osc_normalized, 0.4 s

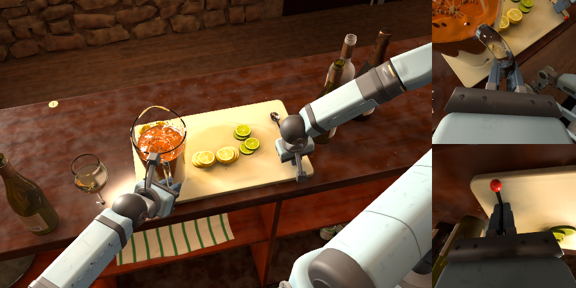R 542 -13 1031, 18 -18 -97, -1 98 -19, 4. L 462 354 1124, 60 -56 -57, -69 -72 -1, 16. Camera -114 349 1984, 62 -12 -77, -22 -97 -3

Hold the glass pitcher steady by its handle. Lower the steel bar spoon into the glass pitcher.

[-0.004, 0.040, 0.158, 0.123, 0.093, -0.121, 0.99, 0.000, 0.000, 0.000, 0.000, 0.000, 0.000, 1.00]
